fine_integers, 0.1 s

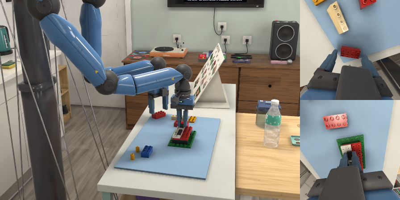R 517 74 67, 0 0 -100, 100 1 0, 15. L 363 265 49, 1 0 -100, -56 -83 0, 77. Base. Camera 783 -1384 700, -25 91 -33, 96 26 -2
51659,7441,6740,22126,22242,-10,1493,36307,26452,4862,-30024,9165,-98,7736,0,0,0

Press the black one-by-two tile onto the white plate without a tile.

51636,7355,6509,22131,22237,2,693,36317,26431,4867,-30022,9164,-97,7736,-15,-4,-1
